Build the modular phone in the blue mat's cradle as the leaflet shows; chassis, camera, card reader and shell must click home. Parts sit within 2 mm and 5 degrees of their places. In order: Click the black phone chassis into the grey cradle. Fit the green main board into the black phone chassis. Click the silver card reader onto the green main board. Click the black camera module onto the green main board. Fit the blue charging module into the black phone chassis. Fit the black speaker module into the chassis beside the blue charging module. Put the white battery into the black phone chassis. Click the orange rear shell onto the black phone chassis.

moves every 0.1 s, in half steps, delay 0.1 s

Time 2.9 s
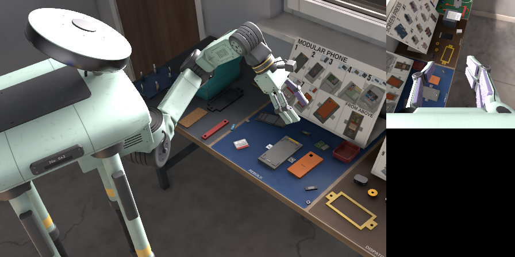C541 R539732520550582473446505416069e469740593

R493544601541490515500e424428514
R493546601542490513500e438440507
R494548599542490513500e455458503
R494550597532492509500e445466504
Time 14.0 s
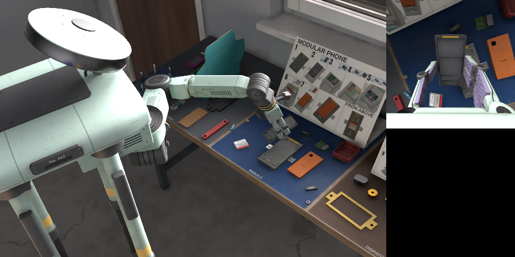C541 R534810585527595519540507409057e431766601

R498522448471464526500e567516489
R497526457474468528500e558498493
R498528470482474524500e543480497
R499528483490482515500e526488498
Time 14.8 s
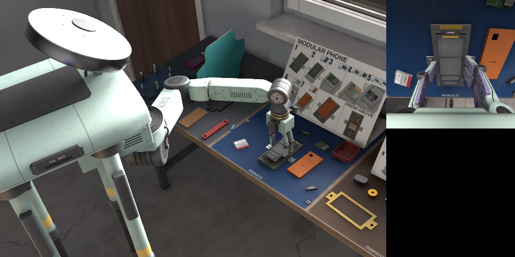C541 R534820573499600500567500426057e448767599

hold
hold
R500504500
R502510501
R502514501
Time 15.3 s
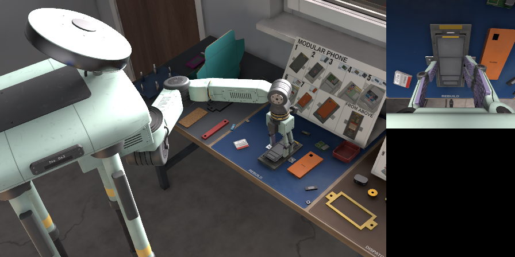C541 R534821573500600500567501426057e448768599

R500516500
R500516500
R500518500
R500524500
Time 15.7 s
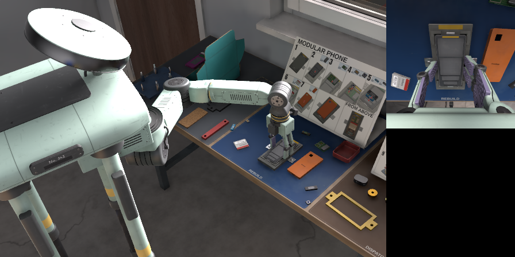C541 R534823573500600500567500426057e448769598

R500528500
R500530500
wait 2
R500534500
R500538500
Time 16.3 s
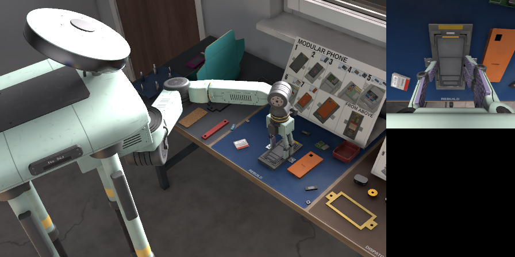C541 R534823573500600500567500426057e448769598

R500542500
R500544500
R500546500
R500542500
R500522500
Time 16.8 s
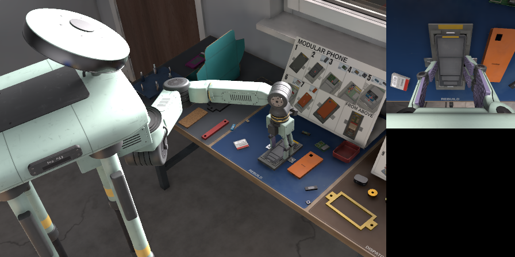C541 R534823573500600500567500426057e448769598

R500502500
R500498500
hold
hold
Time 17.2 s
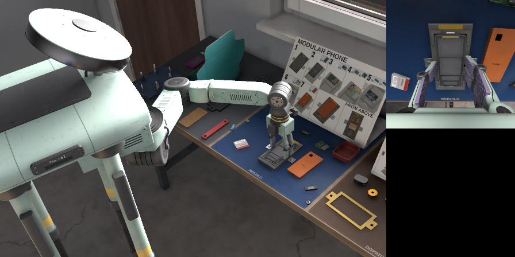C541 R534823573500600500567500426057e448768599

R500498500500500500510
R500498500500500500508
R500498500
hold
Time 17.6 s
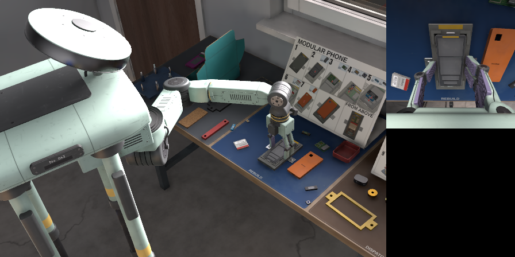C541 R534823573500600500567500426066e448768599

R500496500
R500486500
R506474502503500495500
R516468501509502487500
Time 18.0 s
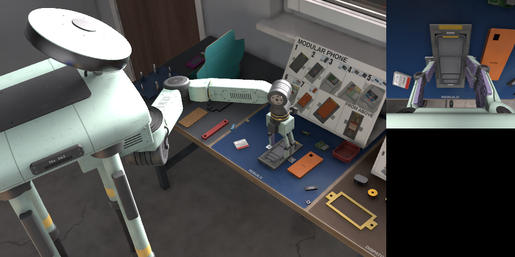C541 R534820573500600500567500426066e448767599

R529468503514504476460
R545472504517506468460
R560478504518508466460
R573484503515508469463
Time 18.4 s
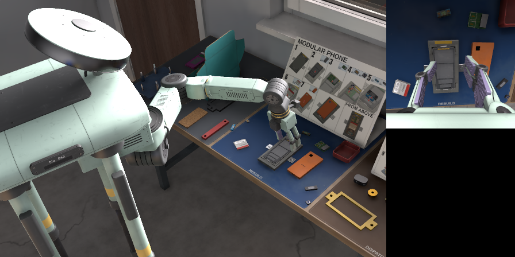C541 R544813574523597512563495422054e446765599

R584490503513508477500
R593498504508510488500
R592508503498510506500
R578516501489508524500
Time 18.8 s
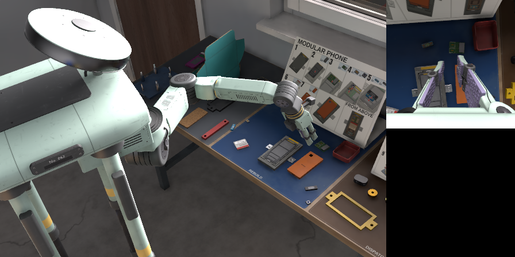C541 R560812574532593516558494419024e454764598

R562520500484508535500
R546522499482506538500
R533524498486504532500
R521526497491504521500
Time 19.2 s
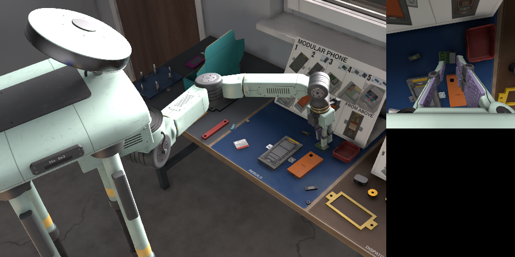C541 R572817574508600503555498416024e476761588

R510526499495502511500
R502522501
R500516500
hold
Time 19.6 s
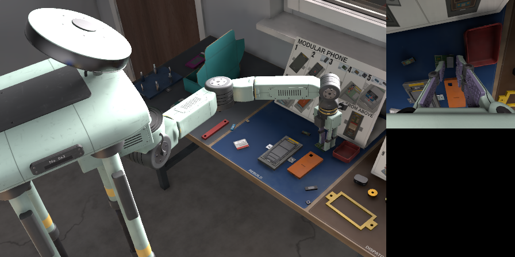C541 R574822574500600500554500416024e484762583

R500502500
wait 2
R499506502500498500500
R499510502
R499514502499498502500
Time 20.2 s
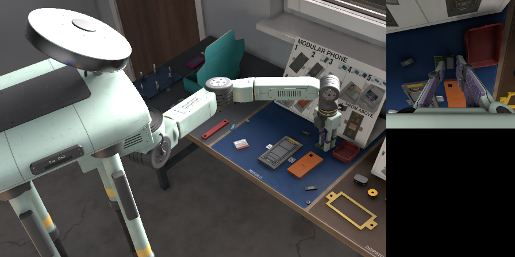C541 R574823574500600500554500416024e484762583

R500512500
R500510500500498500500
hold
hold
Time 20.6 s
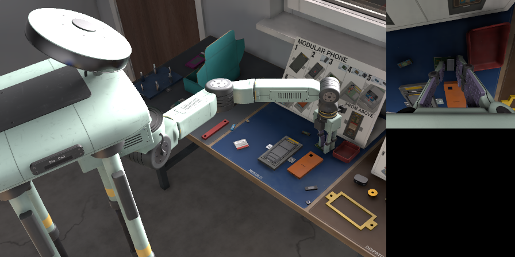C541 R574825575500600500555500417024e484763582

hold
R500500500500500500486
hold
hold
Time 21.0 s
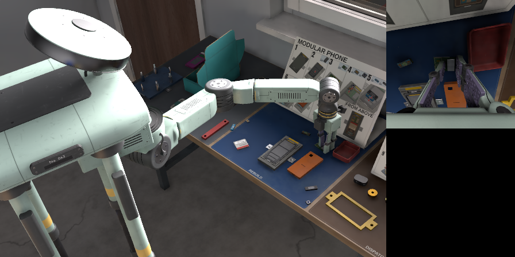C541 R574825575500600500556500417021e484763582

hold
hold
hold
hold
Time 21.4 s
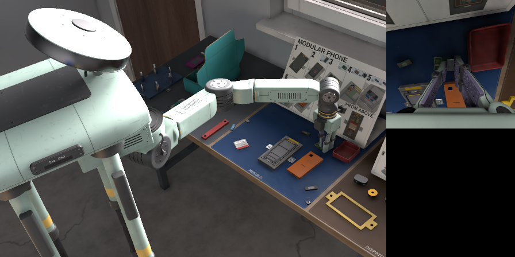C541 R574825575500600500556500417015e484763582

hold
R500488500
R500474500501500498500
R490458501506498487500e470496523
R476450503511496476500e434496545
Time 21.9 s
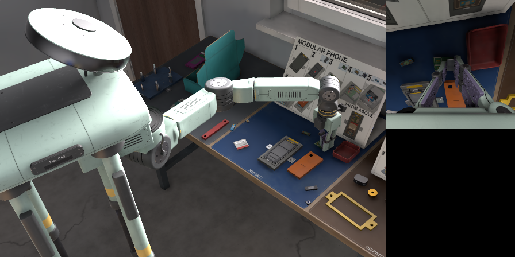C541 R574823575500600500555500417015e484762583

R457452507515494467500e405504557
R436460506514492464500e385508558
R417476505507490478500
R406492505499490502500
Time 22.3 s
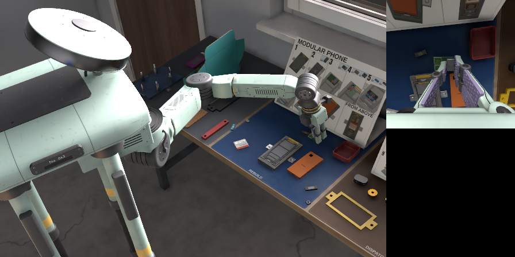C541 R563812576525596512559494420015e459763596

R410508505489490524500
R428520503481490536500
R451528501481492536500
R471530500484496528500
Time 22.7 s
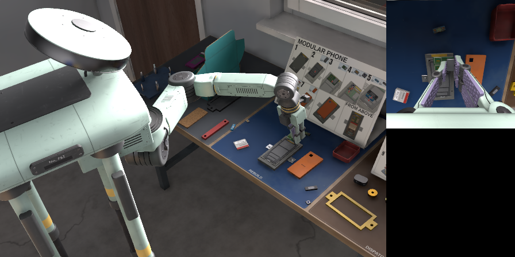C541 R547813577513599507565497424015e453763598

R487526498
R496522499497500505500
R500514500
hold
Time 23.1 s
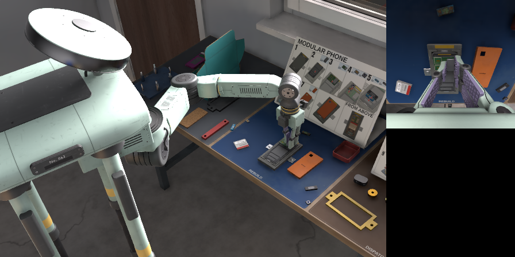C541 R543819577500600500567500425015e455765597

hold
hold
R500502500
R500504500
R500506500
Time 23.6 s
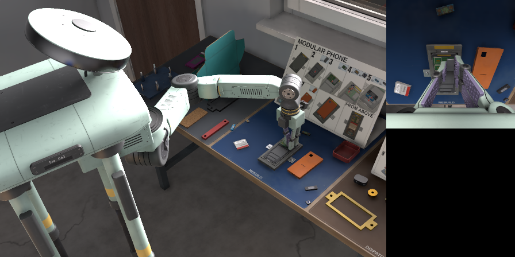C541 R543820577500600500567500425015e455765597

R500508500
R500508500
R500506500
hold
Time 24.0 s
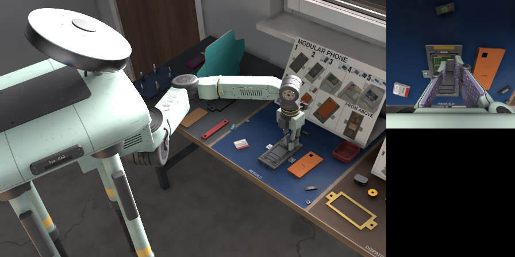C541 R543821577500600500567500425015e455766597

hold
hold
R500502500500500500510
R500502500500500500506
hold
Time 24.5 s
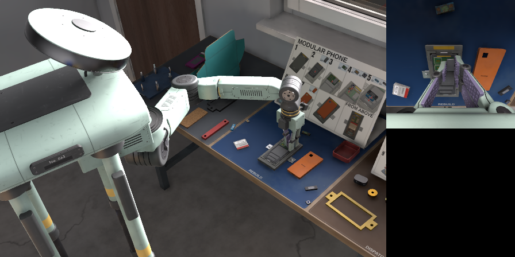C541 R543821577500600500567500426017e455766597

hold
R499496502
R499484502
R497472505503492495500
